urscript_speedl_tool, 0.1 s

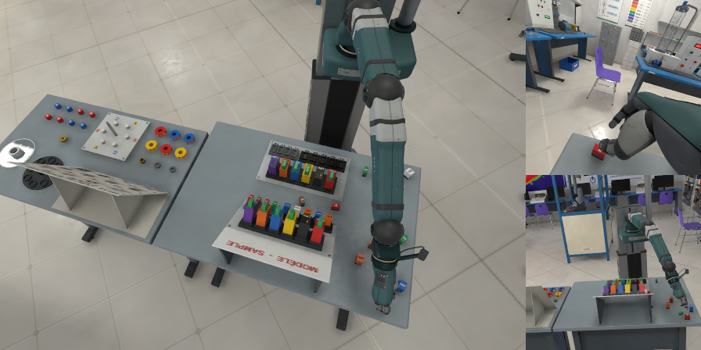R 315 945 136, 37 90 -21, -50 0 -86, 13, tips 15 27 124, 15 67 125, 6 43 75. Base. Camera 1044, -4 86 52, 100 5 0

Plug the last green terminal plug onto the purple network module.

speedl(in_tool([-0.028, -0.001, 0.051, 0.00, 0.00, 0.00]), a=5)
rq_move(219)
set_thumb([0.000, 0.000, 0.000])
set_index([0.000, 0.000, 0.000])
set_middle([0.000, 0.000, 0.000])
set_base([0.000, 0.000, 0.00])
